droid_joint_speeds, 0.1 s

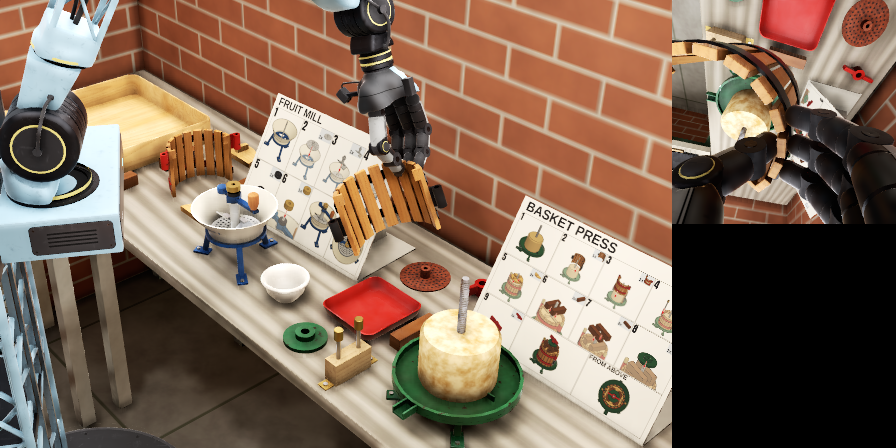R joints 5 20 10 115 -36 40 -11, 687 -42 379, 21 -30 -93, 74 67 -5, 5, tips 0 -16 175, 30 9 177, 0 13 178, -30 6 176. Torso joints 594. Base. Camera 278 -1556 1218, 16 83 -53, 98 -18 0

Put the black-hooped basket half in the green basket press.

[0.06, 0.35, -0.19, -0.55, 0.17, 0.33, 0.16, 1.00, 0.000, 0.000, 0.000, 0.000, 0.000, 0.000, 0.000, 0.000, 0.000, 0.000, 0.000, 0.000, -0.007, 0.000, 0.000, 0.00]
